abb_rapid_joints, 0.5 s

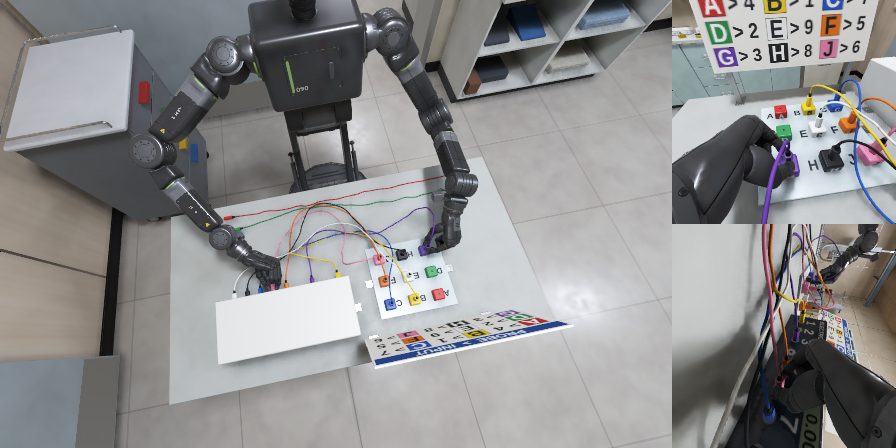R joints 60 57 -92 85 -2 9 3, 568 -256 47, 84 0 -54, 0 100 0, 2, tips 16 34 124, 16 57 125, 7 45 63, -10 43 56, -22 42 51. L joints 19 32 -10 91 49 -58 28, 541 258 58, 10 -54 -84, -98 -17 -1, 1, tips 16 -35 124, 16 -58 126, 7 -45 63, -10 -43 56, -22 -42 51. Torso joints 352. Base. Camera 770 -48 1003, -36 3 -93, 19 98 -5
T_ROB_R: MoveAbsJ [60.0,56.9,-91.7,85.3,-1.7,8.5,3.1], vmax, fine, tool0;
T_ROB_R: g_MoveTo 1.7;
T_ROB_R: Set_thumb [15.6,34.5,124.0];
T_ROB_R: Set_index [16.1,57.1,125.5];
T_ROB_R: Set_middle [6.9,45.2,62.6];
T_ROB_R: Set_ring [-10.0,42.9,56.0];
T_ROB_R: Set_little [-21.8,41.5,50.8];
T_ROB_L: MoveAbsJ [19.4,31.8,-9.8,90.6,49.2,-57.9,27.7], vmax, fine, tool0;
T_ROB_L: g_MoveTo 1.4;
T_ROB_L: Set_thumb [15.6,-35.4,123.6];
T_ROB_L: Set_index [15.7,-58.4,125.7];
T_ROB_L: Set_middle [6.9,-45.2,62.7];
T_ROB_L: Set_ring [-10.5,-43.3,55.9];
T_ROB_L: Set_little [-22.1,-42.1,50.8];
Set_torso [351.8];
Set_base [0.0,0.0,0.0];

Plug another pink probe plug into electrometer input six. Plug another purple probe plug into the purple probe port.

T_ROB_R: MoveAbsJ [62.4,54.3,-93.4,80.6,-1.7,10.4,4.5], vmax, fine, tool0;
T_ROB_R: g_MoveTo 0.0;
T_ROB_R: Set_thumb [19.8,73.5,103.0];
T_ROB_R: Set_index [24.3,19.6,102.0];
T_ROB_R: Set_middle [6.9,45.2,63.6];
T_ROB_R: Set_ring [-10.1,43.0,55.8];
T_ROB_R: Set_little [-21.6,41.5,51.2];
T_ROB_L: MoveAbsJ [18.7,31.0,-10.3,87.7,49.6,-55.6,25.4], vmax, fine, tool0;
T_ROB_L: g_MoveTo 0.0;
T_ROB_L: Set_thumb [19.6,-73.1,103.0];
T_ROB_L: Set_index [23.4,-21.3,103.7];
T_ROB_L: Set_middle [6.9,-45.2,62.4];
T_ROB_L: Set_ring [-10.2,-43.1,56.0];
T_ROB_L: Set_little [-21.5,-41.6,51.3];
Set_base [0.0,-0.1,0.0];
